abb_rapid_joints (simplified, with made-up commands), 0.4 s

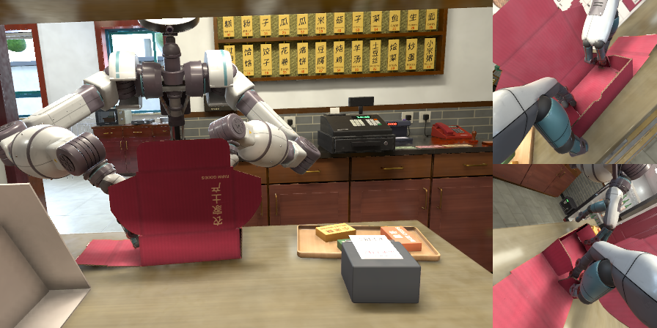R joints 77 42 -65 92 88 -55 -68, 763 -103 47, 37 5 -93, -13 99 1, 0, tips 19 47 152, 34 64 155, 6 64 152. L joints 57 35 -44 113 31 -82 28, 690 99 59, 1 9 -100, -93 37 2, 86, tips 21 -7 153, 30 -109 155, 6 -118 153. Torso joints 498. Base. Camera 1620 1 386, -96 18 -19, 19 98 -4
T_ROB_R: MoveAbsJ [77.1,42.1,-64.8,91.7,88.4,-55.0,-67.9], v10, fine, tool0;
T_ROB_R: g_MoveTo 0.0;
T_ROB_R: Set_thumb [18.5,46.5,152.3];
T_ROB_R: Set_index [34.2,64.4,154.7];
T_ROB_R: Set_middle [5.8,63.6,152.1];
T_ROB_L: MoveAbsJ [57.4,34.8,-44.2,113.1,31.4,-82.1,27.6], v10, fine, tool0;
T_ROB_L: g_MoveTo 86.3;
T_ROB_L: Set_thumb [21.4,-6.8,153.3];
T_ROB_L: Set_index [30.2,-109.2,154.5];
T_ROB_L: Set_middle [5.7,-117.9,152.8];
Set_torso [497.7];
Set_base [0.0,0.0,0.0];

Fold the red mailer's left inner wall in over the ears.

T_ROB_R: MoveAbsJ [76.9,41.7,-65.1,91.0,88.7,-55.4,-68.5], v20, fine, tool0;
T_ROB_R: g_MoveTo 0.5;
T_ROB_R: Set_thumb [24.2,71.8,142.7];
T_ROB_R: Set_index [29.2,46.8,146.6];
T_ROB_R: Set_middle [6.1,59.4,150.2];
T_ROB_L: MoveAbsJ [57.5,35.6,-43.8,112.8,33.8,-80.5,24.9], v20, fine, tool0;
T_ROB_L: g_MoveTo 94.7;
T_ROB_L: Set_thumb [21.3,-0.3,153.4];
T_ROB_L: Set_index [30.2,-115.4,154.7];
T_ROB_L: Set_middle [5.0,-122.2,153.8];
Set_base [-0.1,0.0,0.0];
